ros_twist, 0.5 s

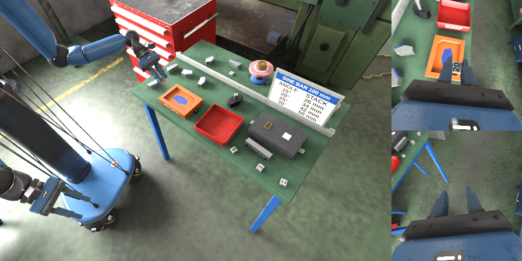R 562 -244 190, 75 13 -64, 18 -98 0, 42. L 511 398 149, 71 -26 -66, -35 -94 0, 23. Base. Camera 993 -280 848, -25 52 -82, 93 36 -6

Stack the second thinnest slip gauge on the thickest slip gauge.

right_twist: {linear: {x: 0.000, y: 0.000, z: 0.000}, angular: {x: 0.00, y: 0.00, z: 0.00}}
right_gripper: {position: 0.042}
left_twist: {linear: {x: 0.000, y: 0.000, z: 0.000}, angular: {x: 0.00, y: 0.00, z: 0.00}}
left_gripper: {position: 0.013}
cmd_vel: {linear: {x: 0.070, y: -0.021}, angular: {z: 0.046}}
